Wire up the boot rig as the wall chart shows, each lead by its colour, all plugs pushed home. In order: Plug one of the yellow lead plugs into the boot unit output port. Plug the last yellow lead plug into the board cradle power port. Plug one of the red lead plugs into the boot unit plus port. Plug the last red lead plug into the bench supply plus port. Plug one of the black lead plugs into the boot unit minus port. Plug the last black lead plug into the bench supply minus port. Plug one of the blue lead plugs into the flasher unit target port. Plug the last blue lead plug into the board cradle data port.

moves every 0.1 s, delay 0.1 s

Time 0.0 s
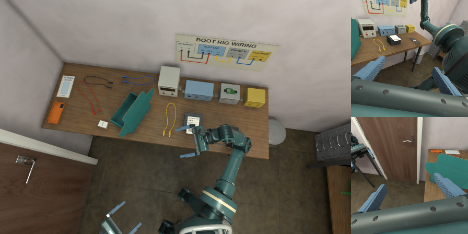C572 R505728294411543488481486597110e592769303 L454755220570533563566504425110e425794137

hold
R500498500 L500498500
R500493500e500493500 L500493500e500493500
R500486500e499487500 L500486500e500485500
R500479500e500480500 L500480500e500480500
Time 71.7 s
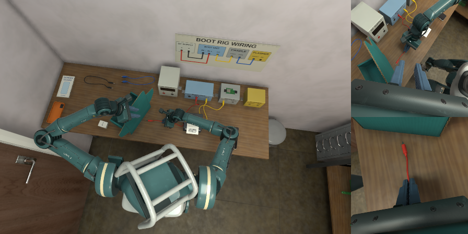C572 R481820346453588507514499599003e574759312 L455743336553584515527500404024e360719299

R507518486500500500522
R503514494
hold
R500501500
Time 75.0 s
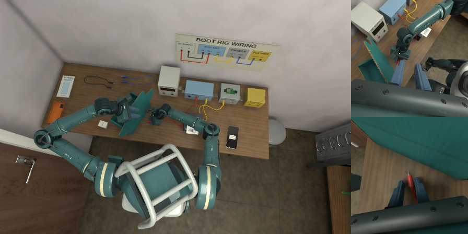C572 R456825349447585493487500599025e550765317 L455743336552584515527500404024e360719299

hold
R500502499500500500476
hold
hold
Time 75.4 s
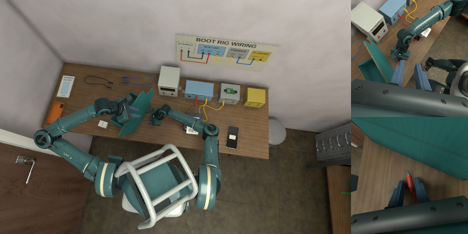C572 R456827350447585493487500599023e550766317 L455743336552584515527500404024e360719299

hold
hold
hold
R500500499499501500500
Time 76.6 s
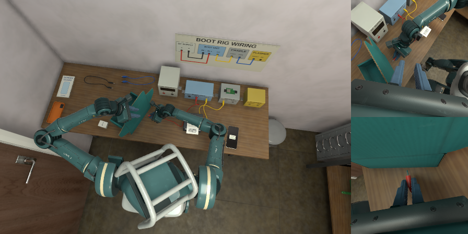C572 R460815357441580512533510594011e559762317 L455743336553584515527500404024e360719299

R512497518495526505500
R513498520496526505500
R513499521496526505500
R515500521495527504500
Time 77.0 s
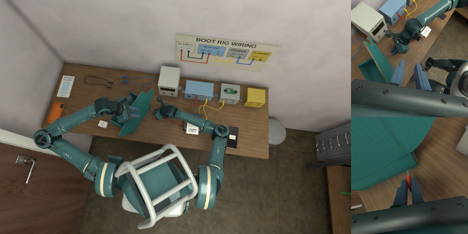C572 R465813365443577529565520574011e563763315 L455743336553584515527500404024e360719299

R515500521495526504500
R513500520496526505500
R512502518496526505500
R512502518496526505500
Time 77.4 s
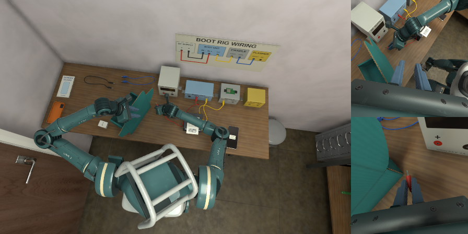C572 R471813374452576544586530541011e563767313 L455743336552584515527500404024e360719299

R512504521495526505500
R513507523495526504500
R511509522496525504500
R508509519497522504500
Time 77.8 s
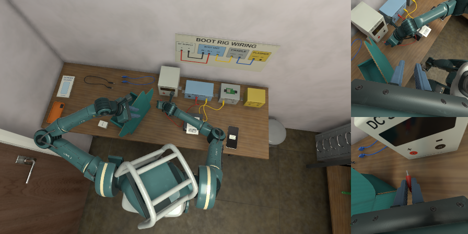C572 R476816384466577554592538503011e559771312 L455743336552584515527500404024e360719299

R504506510498513502500
R501502503499505501500
hold
R500500500
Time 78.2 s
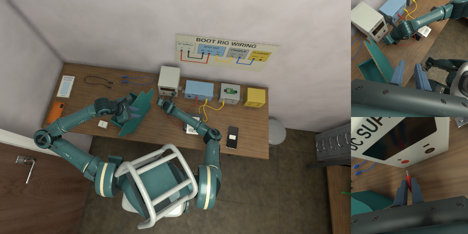C572 R477818388473578557590541487011e554773312 L455743336552584515527500404024e360719299

R500500501
R501499506501499500500
R501499510
R501499510
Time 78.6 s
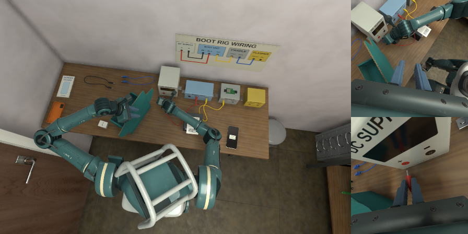C572 R478818389473577557590541488011e554773313 L455743336552584515527500404024e360719299

R501500508
R501500506
R501500505
R501500506
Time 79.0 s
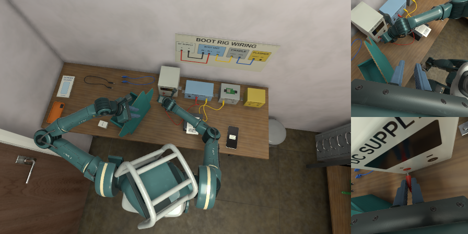C572 R478818393473577557590541488011e552772313 L455743336552584515527500404024e360719299

R501500506
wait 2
R500499502
hold
R500499503
R501499505
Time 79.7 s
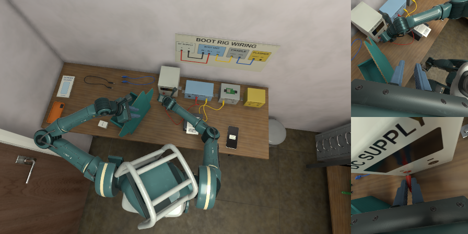C572 R478818394473578557590541488011e551771314 L455743336552584515527500404024e360719299

R501499508
R501499509
R501499509
R502499511501500500500
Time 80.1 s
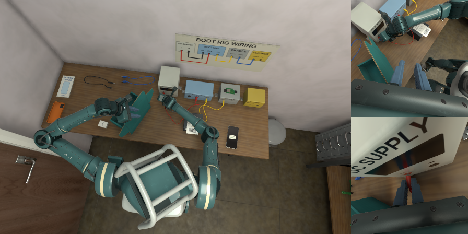C572 R478818395473578556590541488011e550771314 L455743336552584515527500404024e360719299

R502500512
R501500510
R501499508502500500500
R501499505
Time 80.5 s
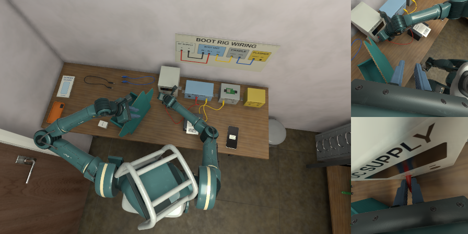C572 R479818396472578556591541488011e549770315 L455742336552584515527500404024e360719299

R500499502e503498501
R500499499
R499499497
hold
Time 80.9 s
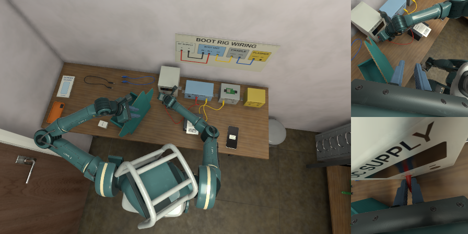C572 R479818396472578556591541488011e550770315 L455743336552584515527500404024e360719300

hold
R500499499
hold
hold
hold
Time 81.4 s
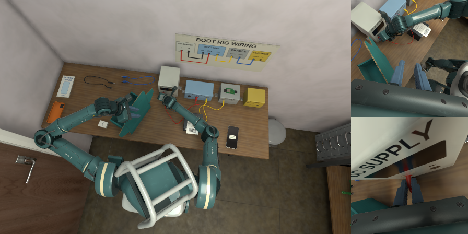C572 R479818396472577557591541488011e550770315 L455743336552584515527500404024e360719299

R500500500
hold
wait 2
R500500500500500500514 L499499502500499500500
L493494512500494500500
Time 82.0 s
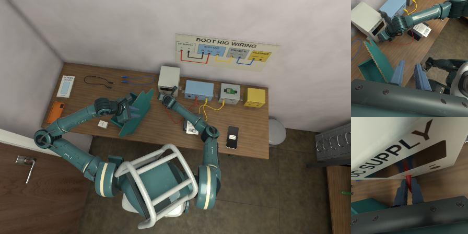C572 R479818396472577557591541488011e550770315 L455743336552584515527500404024e360719299

L486488523500489500500
L480486532500485500500
R501498498 L478486537500483500500
R505490488500497497500 L476490539500482500500
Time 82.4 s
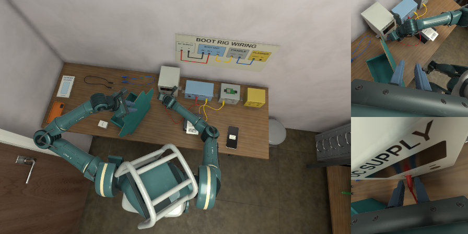C572 R478818396472577557591541488025e550770315 L450738345550584522541500409024e360718299

R511480479501494494500 L476494540500482500500
R521474476501491493500 L475499540500482500500
R531473477501489492500 L476504540500482500500
R540475481501488490500 L477513537500482500500e502500503
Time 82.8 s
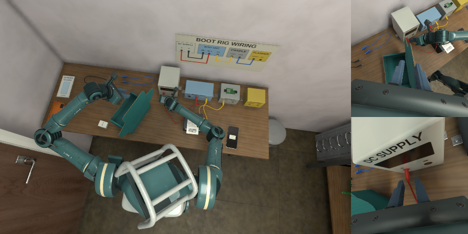C572 R484811389473579556594534496025e560767314 L439736363542584534564500423024e361718301

R544478484501488490500 L479520533500482501500e501501502
R547480487501489490500 L481524529501482501500e500505502
R549481489501489491500 L484528525501483500500e501506503
R549482490501489491500 L486531521500483500500
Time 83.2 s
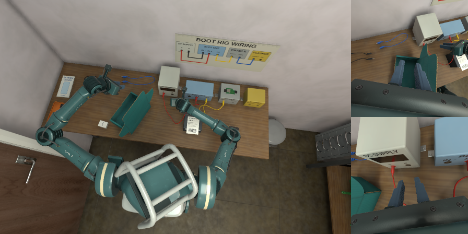C572 R502801381476581554597520513025e578760309 L430743378531584544582500443024e362719302

R548483491501489491500 L488531519500484500500
R544484491501490492500 L489529516500486500500
R539486492501492493500e524484481 L491524512501489500500
R533488493500493494500e520485483 L495514507501494500500
